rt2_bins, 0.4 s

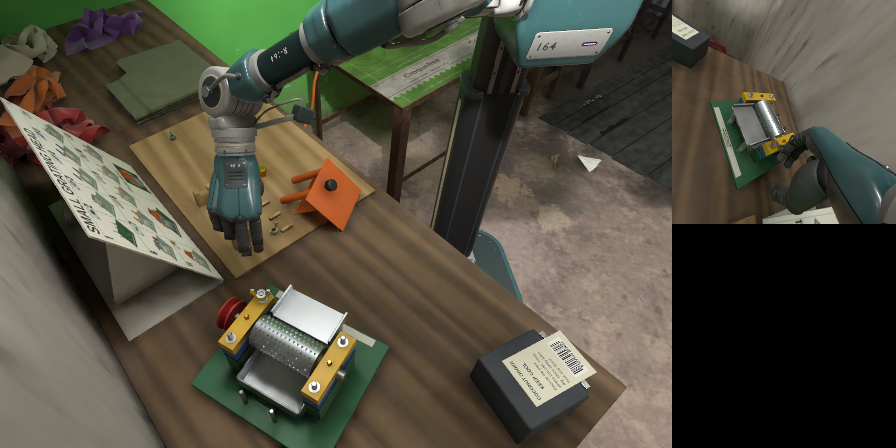R 361 -545 970, 2 -5 -100, 100 0 2, 28, tips 15 25 124, 23 68 125, 6 68 125, -10 40 66, -21 39 60. Base. Camera 837 -440 1556, -64 4 -77, 8 100 -2

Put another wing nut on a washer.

0 54 119 123 130 130 224 180 128 128 128 128 128 128 128 128 128 128 128 128 128 128 128 128 128 128
